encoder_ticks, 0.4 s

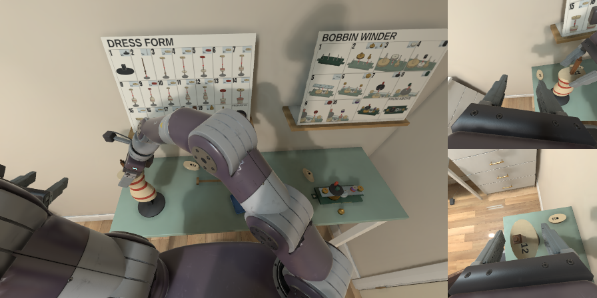R joints -48 45 -7 87 -134 -36 -78, 373 303 262, -4 60 -80, 100 5 -1, 76. L joints 80 -19 27 127 -102 -55 -151, 284 440 370, 83 14 -54, -8 -93 -37, 61. Torso joints 733. Base. Camera 17 -1 804, 63 -3 -77, -4 -100 0
1500,2565,1968,3037,525,1636,1155,76,2960,1833,2359,3491,882,1428,327,61,733,0,0,2048

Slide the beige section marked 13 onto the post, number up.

1509,2548,1972,3056,533,1635,1140,76,2932,1865,2374,3464,917,1439,318,73,733,0,0,2048
